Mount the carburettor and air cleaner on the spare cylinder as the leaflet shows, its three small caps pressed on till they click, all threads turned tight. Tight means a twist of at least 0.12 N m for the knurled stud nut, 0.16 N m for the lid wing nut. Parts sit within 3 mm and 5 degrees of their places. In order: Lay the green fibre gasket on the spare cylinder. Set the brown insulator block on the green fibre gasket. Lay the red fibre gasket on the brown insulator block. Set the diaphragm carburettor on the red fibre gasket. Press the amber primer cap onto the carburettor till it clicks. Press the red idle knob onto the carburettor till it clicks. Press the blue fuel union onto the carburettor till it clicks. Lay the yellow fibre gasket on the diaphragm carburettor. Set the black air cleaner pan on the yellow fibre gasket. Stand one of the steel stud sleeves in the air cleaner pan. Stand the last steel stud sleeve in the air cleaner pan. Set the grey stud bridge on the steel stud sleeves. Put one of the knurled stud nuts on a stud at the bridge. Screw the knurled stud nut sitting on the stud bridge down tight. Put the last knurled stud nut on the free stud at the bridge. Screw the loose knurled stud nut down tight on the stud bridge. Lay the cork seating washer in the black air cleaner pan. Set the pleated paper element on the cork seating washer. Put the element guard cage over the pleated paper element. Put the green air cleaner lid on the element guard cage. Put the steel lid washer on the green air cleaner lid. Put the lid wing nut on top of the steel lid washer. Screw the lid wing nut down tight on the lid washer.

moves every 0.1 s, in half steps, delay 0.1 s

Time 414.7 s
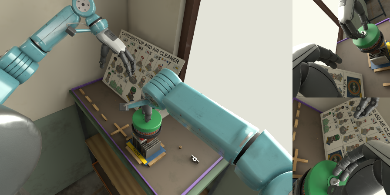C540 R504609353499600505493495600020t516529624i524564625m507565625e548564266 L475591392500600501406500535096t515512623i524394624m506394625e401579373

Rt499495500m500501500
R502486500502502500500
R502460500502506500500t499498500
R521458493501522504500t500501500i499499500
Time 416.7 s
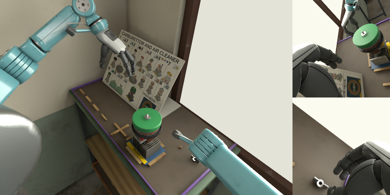C540 R552641336492599511578500563024t515527625i524566625m506567626e559580246 L475591392500600501406500535096t515512623i524394624m506394625e401579373

hold
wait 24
R490524514
R480546525500502500500
R483550521e497512535
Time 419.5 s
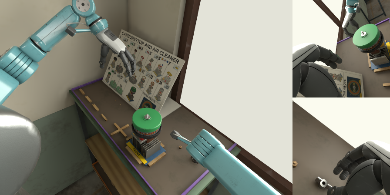C540 R550645338492599511577500563024t515527625i524566625m506567626e559580247 L475591392500600501406500535096t515512623i524394624m506394625e401579373

R493540509e498510523
R498524502
hold
hold
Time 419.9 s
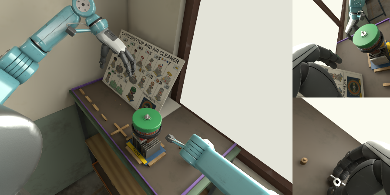C540 R549651340492599511578499563024t515527625i524566625m506566625e559583253 L475591392500600501406500535096t515512623i524394624m506394625e401579373

Rt500505500i500497500m500498500
R500504498t500507500i500495500m500496500
Ri500495500
Rt500506500i500495500m500496501
R498504498498500502500t500506500i500495500m500495500
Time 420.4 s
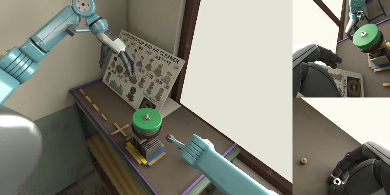C540 R549651340492599511578499563016t515533625i524562625m506565625e559583253 L475591392500600501406500535096t515512623i524394624m506394625e401579373

Rt500505500i500495500m500494500
Rt500501499i500498499m500493499
Rt500500499i500500499m500494499
Rm500493499
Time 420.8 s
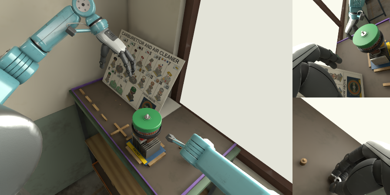C540 R549651340492599511578499563009t515536625i524559626m507562626e559583253 L475591392500600501406500535096t515512623i524394624m506394625e401579373

Rt501508498i499496500m500498499
Rt501515496i499493499m499495498
Rt502519494i498491498m499493497
Rm499492496
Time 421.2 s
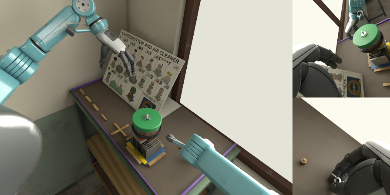C540 R549651340492599511578499563007t515537624i524558626m507561626e559583253 L475591392500600501406500535096t515512623i524394624m506394625e401579373

Ri498491496
hold
Rt502515495m500492497
hold
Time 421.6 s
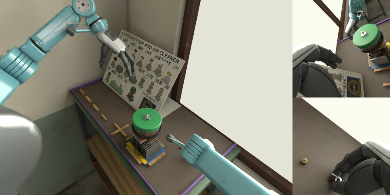C540 R549651340492599511578500563006t515538624i524558625m506561625e559583253 L475591392500600501406500535096t515512623i524394624m506394625e401579373

hold
hold
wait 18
Rt503516494i498491497m499493497
R500502498
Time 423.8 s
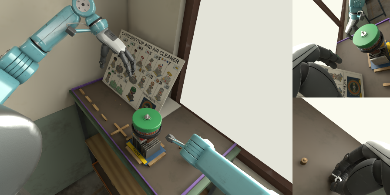C540 R549651340492599511578500563006t514538624i524557625m507561625e559583253 L475591392500600501406500535096t515512623i524394624m506394625e401579373

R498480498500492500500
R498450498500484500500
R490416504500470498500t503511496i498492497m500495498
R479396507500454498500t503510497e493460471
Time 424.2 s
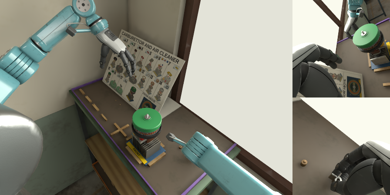C540 R549646340491599510574500567006t515539624i524558625m506561625e559581251 L475591392500600500406500535096t515512623i524394624m506394625e401579373

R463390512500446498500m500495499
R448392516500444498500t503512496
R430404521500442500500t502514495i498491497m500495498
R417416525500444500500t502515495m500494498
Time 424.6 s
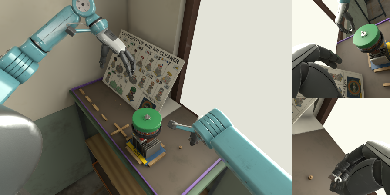C540 R541623342490599507545499589006t515538625i524558625m506560625e557573247 L475591392500600501406500535096t515512623i524394624m506394625e401579373

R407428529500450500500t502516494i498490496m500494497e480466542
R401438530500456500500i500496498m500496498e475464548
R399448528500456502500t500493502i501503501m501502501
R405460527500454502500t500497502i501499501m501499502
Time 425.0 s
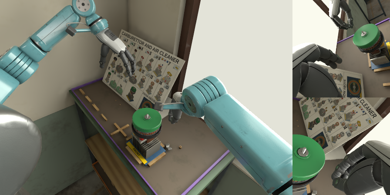C540 R521607347488599502508499600000t515546622i523554624m506555623e553566255 L475591392500600501406500535096t515512623i524394624m506394625e401579373

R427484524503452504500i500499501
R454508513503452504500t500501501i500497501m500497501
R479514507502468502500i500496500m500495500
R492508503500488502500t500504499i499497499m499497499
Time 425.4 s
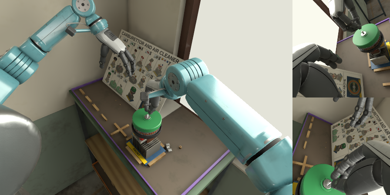C540 R505603352487599499473498596000t515543624i524554625m507554625e550568265 L475591392500600501406500535096t515512623i524394624m506394625e401579373

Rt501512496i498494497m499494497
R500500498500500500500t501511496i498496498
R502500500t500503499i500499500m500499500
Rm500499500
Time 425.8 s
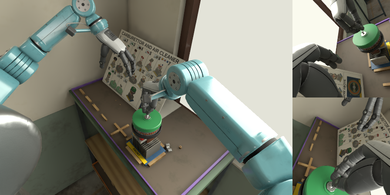C540 R504604352486599498467497594000t515544624i523552625m506552625e550569267 L475591392500600501406500535096t515512623i524394624m506394625e401579373

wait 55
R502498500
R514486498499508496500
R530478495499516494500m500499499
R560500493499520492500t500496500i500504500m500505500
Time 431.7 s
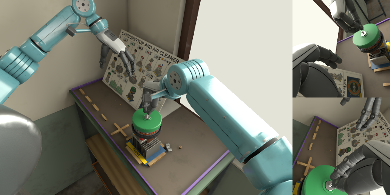C540 R505603352487599498470498595000t515543624i524552626m506552625e550568266 L475591392500600501406500535096t515512623i524394624m506394625e401579373

R587530488499520492500t500483501i501514501m500516501
R601550488499518492500t500477501i501520501m500521501e524526460
R601556488501516492500t500478500i500518500m500518500e522526460
R595558487499516492500i499513499m500511499e519526465
